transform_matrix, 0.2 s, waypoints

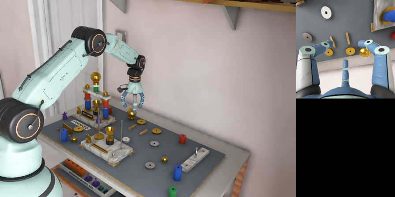R 602 48 150, -2 0 -100, 69 72 -1, 71, tips 0 -44 146, 38 22 146, -38 21 147. Base. Camera -351 -727 754, 74 53 -41, 60 -80 6
matrix: -0.723 0.691 -0.022 0.602 0.691 0.723 0.005 0.048 0.019 -0.012 -1.000 0.150; gripper: 0.071; thumb: 0.000 -0.044 0.146; index: 0.038 0.022 0.146; middle: -0.038 0.021 0.147
base: 0.000 0.000 0.000

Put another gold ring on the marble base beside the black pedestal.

matrix: -0.791 0.611 -0.004 0.647 0.611 0.791 -0.001 0.041 0.002 -0.003 -1.000 0.121; thumb: 0.000 -0.043 0.146
